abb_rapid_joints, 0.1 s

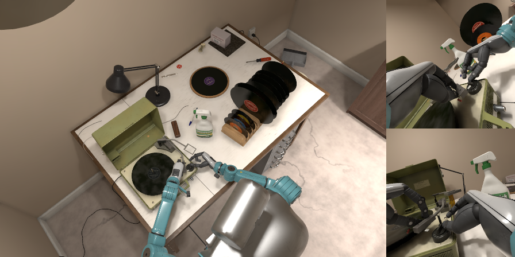R joints 8 24 -28 102 -42 -13 126, 535 -119 105, 56 74 -37, 82 -47 32, 3, tips 14 34 124, 16 60 126, 6 44 75. L joints 48 21 -60 95 32 -34 13, 541 -51 127, 31 -37 -87, -56 67 -49, 5, tips 15 -37 125, 21 -57 126, 4 -56 125. Torso joints 298. Base. Camera 7 243 1609, 40 -29 -87, -66 -75 -5
T_ROB_R: MoveAbsJ [8.1,24.3,-28.0,101.6,-42.3,-13.3,125.9], vmax, fine, tool0;
T_ROB_R: g_MoveTo 2.9;
T_ROB_R: Set_thumb [14.4,33.7,124.1];
T_ROB_R: Set_index [15.5,59.6,125.7];
T_ROB_R: Set_middle [6.1,43.7,74.5];
T_ROB_L: MoveAbsJ [48.1,20.8,-59.7,94.7,32.3,-33.5,13.5], vmax, fine, tool0;
T_ROB_L: g_MoveTo 4.6;
T_ROB_L: Set_thumb [14.7,-36.9,124.6];
T_ROB_L: Set_index [20.8,-57.2,125.7];
T_ROB_L: Set_middle [3.6,-56.0,125.3];
Set_torso [297.8];
Set_base [0.0,0.0,0.0];

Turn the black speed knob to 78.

T_ROB_R: MoveAbsJ [9.2,23.2,-28.6,100.5,-42.4,-13.6,125.4], vmax, fine, tool0;
T_ROB_R: g_MoveTo 3.5;
T_ROB_R: Set_thumb [14.9,33.8,124.7];
T_ROB_R: Set_index [15.6,59.3,125.4];
T_ROB_R: Set_middle [6.1,43.6,74.0];
T_ROB_L: MoveAbsJ [48.0,20.7,-59.9,94.4,32.3,-33.7,13.4], vmax, fine, tool0;
T_ROB_L: g_MoveTo 3.9;
T_ROB_L: Set_thumb [15.3,-37.0,124.7];
T_ROB_L: Set_index [21.2,-56.6,125.5];
T_ROB_L: Set_middle [3.5,-56.0,125.4];
Set_base [0.1,0.1,0.0];
